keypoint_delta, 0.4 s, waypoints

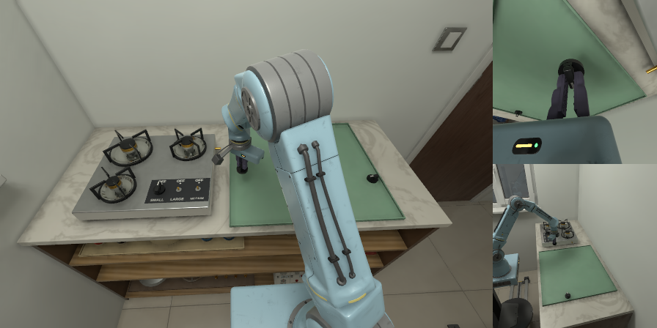R -19 542 510, 1 100 0, -84 1 54, 10. Base. Camera 1542, 0 73 68, 100 0 0

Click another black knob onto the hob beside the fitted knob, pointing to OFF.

R355488463493500514505500486 B500500500
